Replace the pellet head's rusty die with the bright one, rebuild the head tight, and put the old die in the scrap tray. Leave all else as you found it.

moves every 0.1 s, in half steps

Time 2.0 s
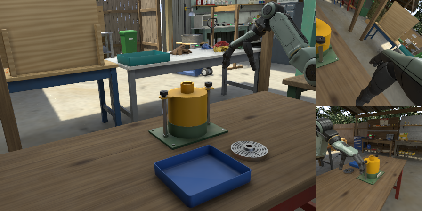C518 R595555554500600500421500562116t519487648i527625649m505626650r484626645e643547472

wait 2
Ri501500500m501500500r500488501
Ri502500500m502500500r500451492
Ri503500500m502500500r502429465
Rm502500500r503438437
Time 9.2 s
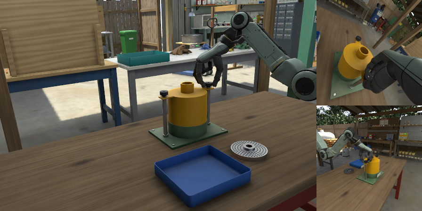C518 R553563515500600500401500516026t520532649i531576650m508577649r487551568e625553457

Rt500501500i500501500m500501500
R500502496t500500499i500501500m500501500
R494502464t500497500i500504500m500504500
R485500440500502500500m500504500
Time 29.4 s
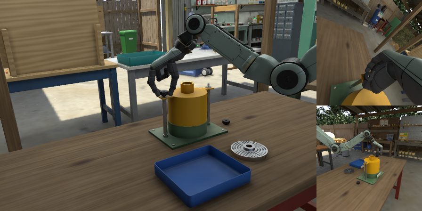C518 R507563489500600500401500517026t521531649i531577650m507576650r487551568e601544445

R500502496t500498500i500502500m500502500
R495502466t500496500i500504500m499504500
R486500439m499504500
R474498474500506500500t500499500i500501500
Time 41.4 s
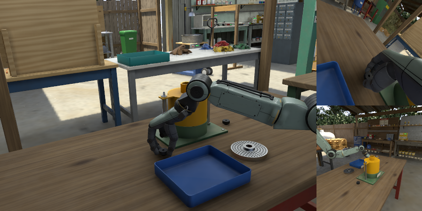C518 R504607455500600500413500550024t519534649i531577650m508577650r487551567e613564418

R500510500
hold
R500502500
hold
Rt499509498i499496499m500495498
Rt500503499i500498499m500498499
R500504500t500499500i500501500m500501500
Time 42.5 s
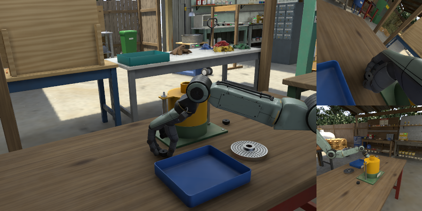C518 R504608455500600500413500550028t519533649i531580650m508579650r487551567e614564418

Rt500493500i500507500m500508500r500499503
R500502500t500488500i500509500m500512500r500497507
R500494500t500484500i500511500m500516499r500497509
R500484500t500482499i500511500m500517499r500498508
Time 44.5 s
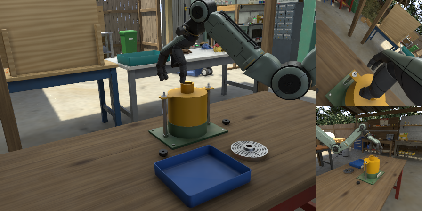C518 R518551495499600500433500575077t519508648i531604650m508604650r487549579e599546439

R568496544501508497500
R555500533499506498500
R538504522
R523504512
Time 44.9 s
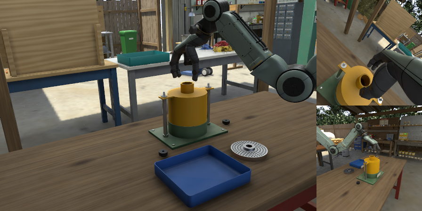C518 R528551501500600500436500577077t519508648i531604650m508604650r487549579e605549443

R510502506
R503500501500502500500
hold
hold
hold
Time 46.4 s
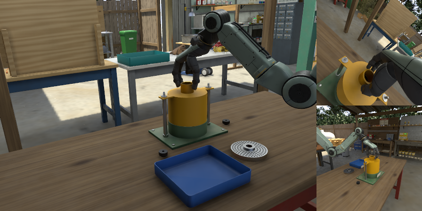C518 R530561502500600500437500577057t519518648i531594650m508594650r487549579e610554441

Ri500495500m501494500
R500502500t500504500i500495500m501495500
Rt500503500i500495500m500494500
Rt500504500i500495500m500494500
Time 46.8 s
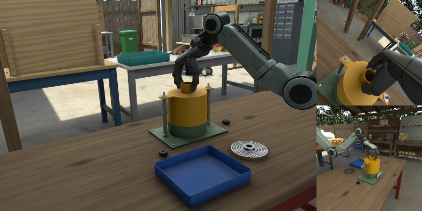C518 R530562502500600500437500577048t519522649i531588650m508588650r487549579e610554441

Rt500499500i500499500m500499499
Rt501514498i499494499m500494498r500500499
Rt502528493i499488497m499488495r500500496
Rt503539489i498482496m499482494
R500496500t503536490r500500496
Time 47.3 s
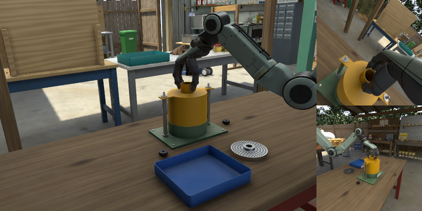C518 R530562502500600500437500577043t519524648i531586650m508586650r487549576e610554440

R500488500t504537489i498480495m500480494r500500497
R500480500r500500497
R500470500r500501497
R500462500i497481495m499481493r500501497
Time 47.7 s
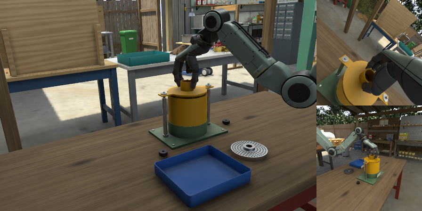C518 R530559502500600500437500577042t520524649i532585650m509586650r487549572e609553441

R500458500
R499462498r500501497
R496470489
R491478475502498499500
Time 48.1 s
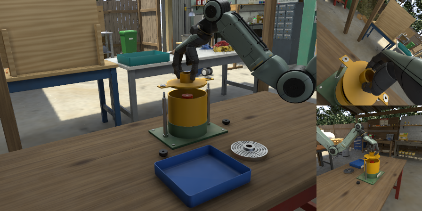C518 R529551501500600500437500577042t520524648i531585650m508586650r487550569e606549443

R478478457502496499500r500501498
R467476438500496500500
R458478425500496500500
R449482416500494500500
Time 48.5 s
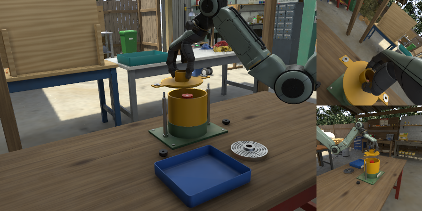C518 R524548491500600500435500576042t520524649i531585650m508586650r487551567e601548437

R445490414499494498500
R442498418499494498500
R438504422498492501500
R435510424499492503500
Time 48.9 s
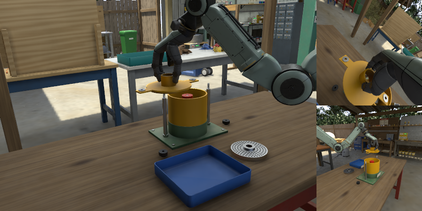C518 R509547470500600500431500572042t520524649i531585650m508586650r487551567e594546428

R433520430501492502500
R431530438500492500500
R428542446498492501500
R429552455499492503500
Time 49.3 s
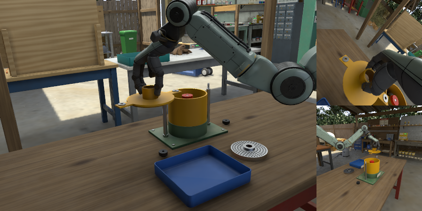C518 R493554456501600500426501568042t520524649i531585650m508586650r487551567e589542421

R432562465501492502500
R436568476501492502500
R441574485499492503500
R446580494499494503500
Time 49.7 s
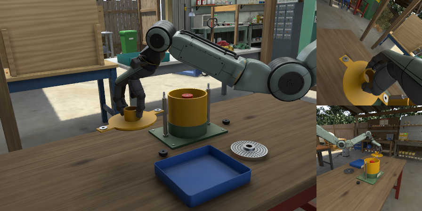C518 R480568450501600500423501563042t520524649i531585650m508586650r487551567e585538417

R455580502499494503500
R464580506499494503500
R473574508500496504500
R480570509500496504500
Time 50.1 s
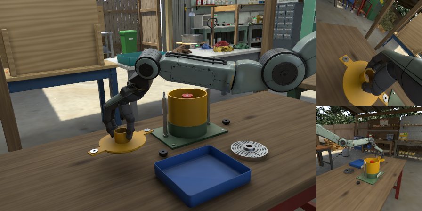C518 R470588450501600500420501560042t520524649i531585650m508586650r487551567e581532418

R486562508
R494550506501498502500
R498536505
R500524504
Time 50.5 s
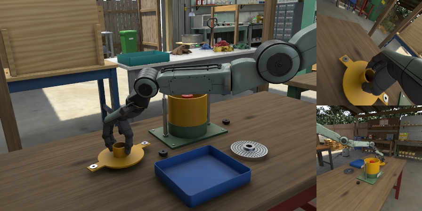C518 R468601450501600500418501558042t520524649i531585650m508586650r487551567e578527419

R499512503
R501504502
hold
Rt502537488
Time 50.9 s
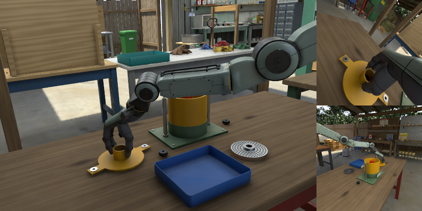C518 R468603451500600500419500558042t520524649i531585650m508586650r487551567e577526419

hold
hold
hold
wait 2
R500498500t501521496i498489498m500489497
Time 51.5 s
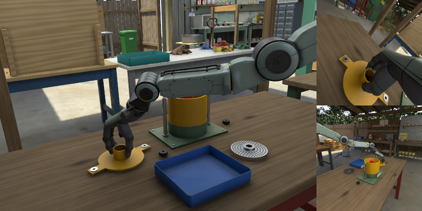C518 R468603451500600500419500558042t520525648i531585650m508586650r487551567e577526419

R500500500t500502500i500499500m500499500
R500498500t500499500i500501500m500501500
hold
Ri500501500m500501500
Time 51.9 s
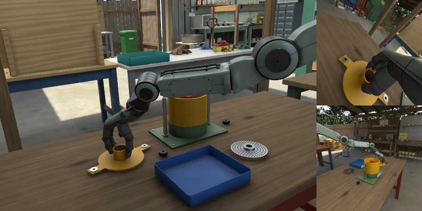C518 R467603451500600500419500558047t520522649i532587650m508587650r487551567e577525420

Rt500500499i500501500
Rt500497500i500504500m500504500
R501498502t500494500i499508500m500508499r500498505
R501490502t500491500i499510500m500511499r500499506
R500482500t500492500i499509499m500510499r500500508
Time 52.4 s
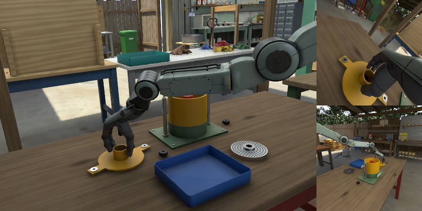C518 R467601451500600500419500558063t519515648i531596650m508597650r487550572e577526420

R500466500t500495500i500505500m500505500r500499507
R503454501500502500500r500499506
R511444508500508500500r500498504
R519436514500514500500
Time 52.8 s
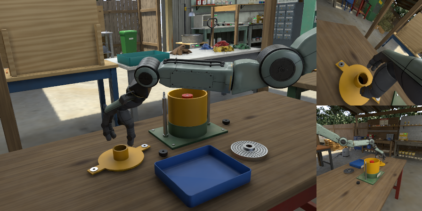C518 R468592451500600500420500560070t519511648i531600650m508600650r487549579e580531419

R530430525500520500500
R537422534499526498500t500501500
R545422539499530498500
R549424542501532497500
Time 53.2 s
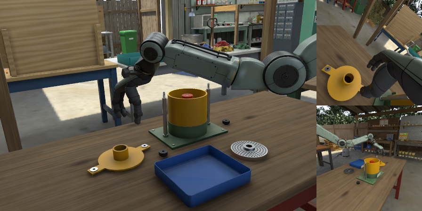C518 R476575458499600500433499574069t519512648i531600650m508600650r487548579e583535420

R554432543501532497500
R555438545499534498500
R557446548499534498500
R558450550501534497500
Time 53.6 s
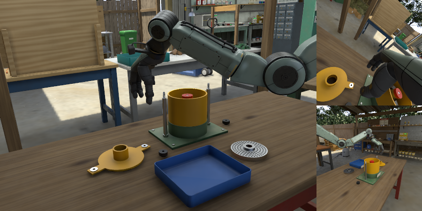C518 R489561468499600500454500589069t519512648i531600650m508600650r487548579e584536423

R561458551501536497500
R563464554501536497500
R567472559501534497500
R571482561501534497500
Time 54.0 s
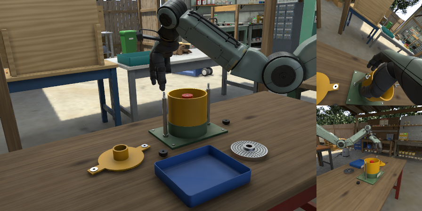C518 R505553481499600500482500598069t519512648i531600650m508600650r487548579e586537427

R575496564499534498500
R575508564499532498500
R573522560501530497500
R565530555502526499500
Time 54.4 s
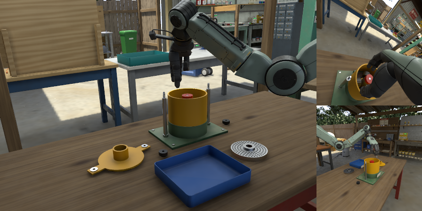C518 R519554493499600500503500600069t519512648i531600650m508600650r487548579e591540433

R553534546502520499500
R542532534501516497500
R528524521499510498500
R514516513500506500500
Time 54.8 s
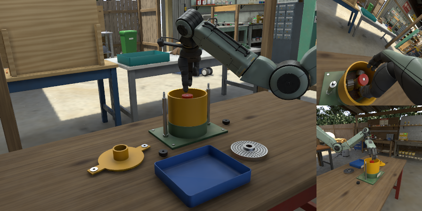C518 R529561502500600500516500599069t519512648i531600650m508600650r487548579e596544436

R506506506
R503502501
hold
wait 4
R500504500t500504500i500497500m500497500
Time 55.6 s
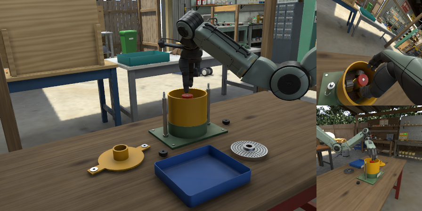C518 R530562502500600500517500599069t519512648i531600650m508600650r487548579e597545436

R500510500t500505500i500496500m500495500
R500522500t500505500i500496500
R500530500t500505500i500495500m500495500
R500534500t500504500i500495500m500495500
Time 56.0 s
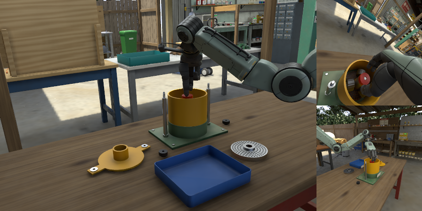C518 R530567502500600500517500599059t519517649i531595650m508595650r487548579e598546436

R500532500t500504500i500495500m500495500
R500522500t500503500i500494500m500495500
R500514500t500504500i500494500m500495500
Ri500494500m500495500
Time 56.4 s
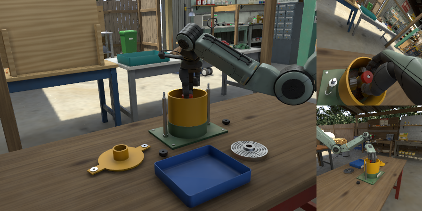C518 R530572502500600500517500599048t520522649i531588650m508589650r487548579e599548435

Rt500504500i500494500m500495500
Rt500504500i500494500m500495500
Rt500504500i500494500m500495500
Rt500504500i500497500m501500500
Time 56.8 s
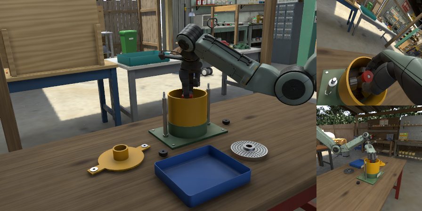C518 R530572502500600500517500599038t520525649i531582651m508584650r487548579e599548435

Rt500507499i499495499m500497499
Rt502522495i498488496m500490496r500501497
Rt503534489i498482494m499483493r500500496
R499500498t502527492i498485495m499487495
R501500497t502528493i498484496m499486496r500500497
Rt503531491i498482495m500484495r500500497
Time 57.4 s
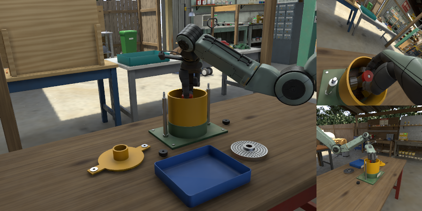C518 R530572502500600500517500599035t520528648i531581650m507582649r487548575e599548435

Rt503533489i498481494m500483494r500500497
Rt503537487i497479493m500481493r500501497
Rt504538486i496478493m499481492r500501497
R499500498499496498500r500501497
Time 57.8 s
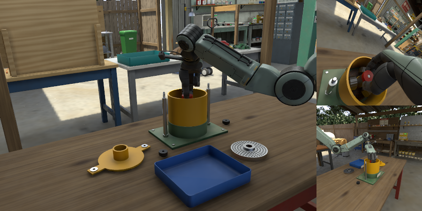C518 R530572502500600500517500599034t520529648i531581650m508582650r487549571e600548435

R500500500499490498500r500501497
R502500499500478500500
R502500499501460502500
R500500500500444500500r500502499
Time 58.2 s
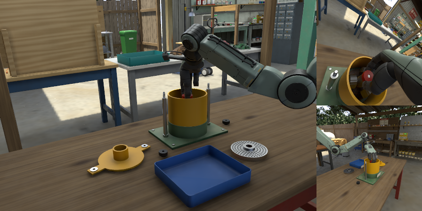C518 R530572502500600500499500600034t520529648i531581650m507582649r487550568e603552434

R500500500498430501500
R500502500498422501500
R500502500500420500500
R500502500500420500500
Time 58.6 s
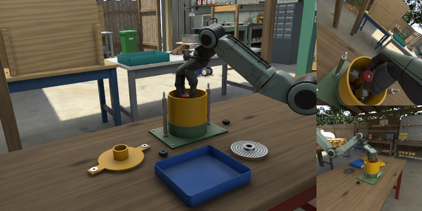C518 R530572502501600500445500583034t520529648i531581650m507582649r487552568e612557437

R500502500498420501500
R500502500498420501500
R500502500498420501500
R500500500498428501500
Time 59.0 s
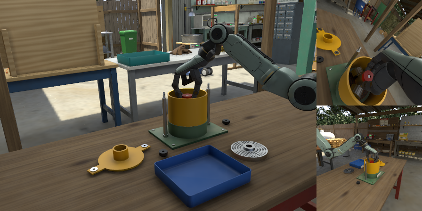C518 R530572502500600501409500542034t520528648i531581650m507582649r487552568e616556445

R501500502498456501500
Rt503538487
R500500500
hold
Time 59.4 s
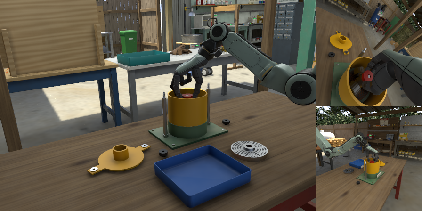C518 R530572502500600500401500516034t520528648i531581650m507581649r487552568e616553448

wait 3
R501502502
hold
hold
Rt501528492i498484495m501487495
R501504502t500508499i499495499m500496499
Rt500499500i500501500m499500500
R501502502m499500500
Ri500501500m500501500
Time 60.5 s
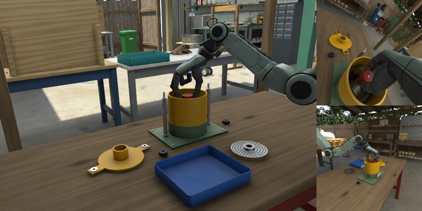C518 R530572502500600500401500517037t520526649i531582650m507583650r487552568e616553448

R500504496t500500499i500501500
R493502463t500497500i500503500m500503500
R486500439t500496500i499504500m500505500
R475500480502508499500
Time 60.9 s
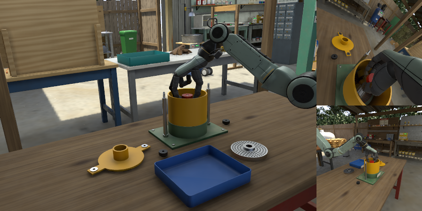C518 R528573495500600500401500517043t520524648i531585650m507586650r487552568e616556445

R468498541500516500500t500499500m500502500r500498503
R495498581497516499500t500501500m501499500r500497507
R531500588500516500500t497504500
R551502554503518501500t491511500i501500500
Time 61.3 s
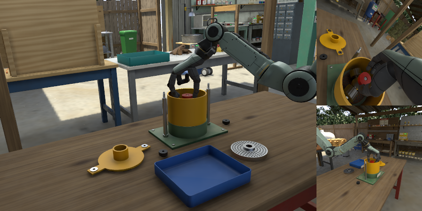C518 R528572507500600500404500529049t523517649i530587650m508584649r487549573e614551450

R553502500500518500500t495510500m500504501
R528502448500518500500t499503500r500500501
R491498415502518499500m500501500r500500503
R458500421499516498500t501499500i500491499
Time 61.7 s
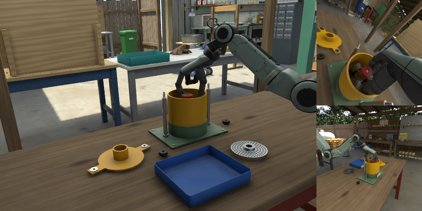C518 R534572503499600500409499541048t519526649i531598651m508588650r487549575e619559442

R440502451498516497500i499487498m501493499
R452500509499516498500i500496499m501490498
R479500560500516500500i500500499m500496499
R523500579500516500500i500502501m500499500r500499501
